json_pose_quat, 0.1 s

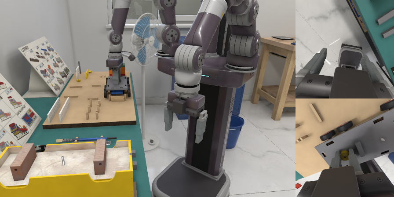R 283 -343 103, 0 0 -100, -87 -50 0, 23. L 524 184 125, 0 0 -100, 0 -100 0, 94. Base. Camera 1049 458 483, -72 -57 -40, -62 79 1
{"right": {"position": [0.283, -0.343, 0.103], "rotation": [0.000, 0.865, -0.502, -0.001], "gripper": 0.023}, "left": {"position": [0.524, 0.184, 0.125], "rotation": [0.000, -1.000, 0.000, 0.001], "gripper": 0.094}, "base": [0.000, 0.000, 0.000]}

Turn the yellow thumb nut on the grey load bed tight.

{"right": {"position": [0.283, -0.342, 0.103], "rotation": [0.000, 0.725, -0.689, -0.001], "gripper": 0.014}, "base": [0.000, 0.000, 0.001]}
